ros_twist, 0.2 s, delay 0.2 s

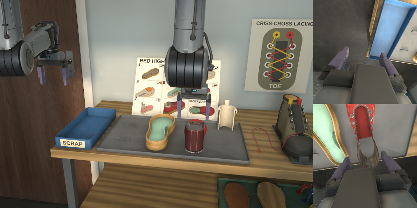R 318 -253 133, 0 0 -100, 0 -100 0, 94. L 366 328 225, 0 0 -100, 0 -100 0, 94. Base. Camera -682 -280 548, 92 16 -35, 17 -99 0

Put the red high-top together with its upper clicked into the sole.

right_twist: {linear: {x: 0.003, y: -0.016, z: -0.026}, angular: {x: 0.00, y: 0.00, z: 0.00}}
right_gripper: {position: 0.094}
left_twist: {linear: {x: 0.000, y: 0.000, z: 0.000}, angular: {x: 0.00, y: 0.00, z: 0.00}}
left_gripper: {position: 0.094}
cmd_vel: {linear: {x: 0.000, y: 0.000}, angular: {z: 0.00}}
